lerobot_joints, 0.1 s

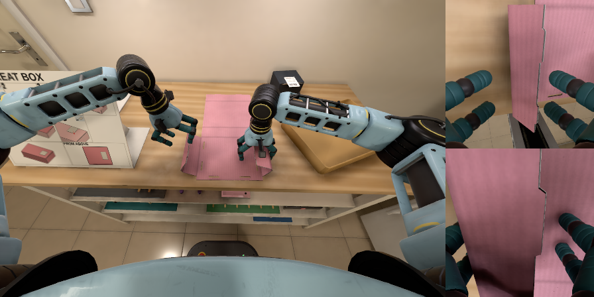R joints 80 37 -86 107 80 -94 -19, 435 -115 20, 0 -6 -100, 2 100 -6, 81, tips 19 -49 131, 19 48 131, -19 49 131, -19 -49 131. L joints 91 51 -86 112 -82 82 -31, 441 132 92, 0 -23 -97, -2 -97 23, 52, tips 19 35 118, 19 -34 118, -19 -34 117, -19 34 118. Torso joints 654. Base. Head 0 54. Camera 126 0 484, 58 0 -81, 0 -100 0
{"right_j1.pos": 79.6, "right_j2.pos": 36.8, "right_j3.pos": -85.6, "right_j4.pos": 107.2, "right_j5.pos": 80.2, "right_j6.pos": -94.2, "right_j7.pos": -18.7, "right_grip.pos": 72, "right_thumb_x.pos": 18.6, "right_thumb_y.pos": -48.9, "right_thumb_z.pos": 131.1, "right_index_x.pos": 18.6, "right_index_y.pos": 48.1, "right_index_z.pos": 131.4, "right_middle_x.pos": -18.6, "right_middle_y.pos": 49.1, "right_middle_z.pos": 131.0, "right_ring_x.pos": -18.6, "right_ring_y.pos": -48.6, "right_ring_z.pos": 131.0, "left_j1.pos": 90.6, "left_j2.pos": 51.4, "left_j3.pos": -86.2, "left_j4.pos": 111.6, "left_j5.pos": -81.5, "left_j6.pos": 82.1, "left_j7.pos": -31.2, "left_grip.pos": 47, "left_thumb_x.pos": 18.6, "left_thumb_y.pos": 34.8, "left_thumb_z.pos": 118.2, "left_index_x.pos": 18.6, "left_index_y.pos": -33.5, "left_index_z.pos": 117.6, "left_middle_x.pos": -18.6, "left_middle_y.pos": -33.7, "left_middle_z.pos": 117.3, "left_ring_x.pos": -18.6, "left_ring_y.pos": 33.8, "left_ring_z.pos": 117.8, "t1.pos": 653.7, "forward.pos": 0.0, "left.pos": 0.0, "turn_left.pos": 0.0, "pan.pos": 0.1, "tilt.pos": 54.4}

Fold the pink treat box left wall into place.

{"right_j1.pos": 79.6, "right_j2.pos": 36.5, "right_j3.pos": -85.8, "right_j4.pos": 107.2, "right_j5.pos": 80.0, "right_j6.pos": -94.3, "right_j7.pos": -18.5, "right_grip.pos": 73, "right_thumb_x.pos": 18.6, "right_thumb_y.pos": -48.8, "right_thumb_z.pos": 131.2, "right_index_x.pos": 18.6, "right_index_y.pos": 48.7, "right_index_z.pos": 131.7, "right_middle_x.pos": -18.6, "right_middle_y.pos": 49.0, "right_middle_z.pos": 131.1, "right_ring_x.pos": -18.6, "right_ring_y.pos": -48.8, "right_ring_z.pos": 131.0, "left_j1.pos": 90.4, "left_j2.pos": 54.4, "left_j3.pos": -87.4, "left_j4.pos": 112.2, "left_j5.pos": -80.8, "left_j6.pos": 80.0, "left_j7.pos": -34.0, "left_grip.pos": 41, "left_thumb_x.pos": 18.6, "left_thumb_y.pos": 33.8, "left_thumb_z.pos": 117.2, "left_index_x.pos": 18.6, "left_index_y.pos": -31.5, "left_index_z.pos": 116.7, "left_middle_x.pos": -18.6, "left_middle_y.pos": -30.7, "left_middle_z.pos": 116.3, "left_ring_x.pos": -18.6, "left_ring_y.pos": 31.8, "left_ring_z.pos": 116.8, "t1.pos": 653.1, "forward.pos": -0.1, "left.pos": -0.1, "turn_left.pos": 0.0, "pan.pos": 0.1, "tilt.pos": 54.4}
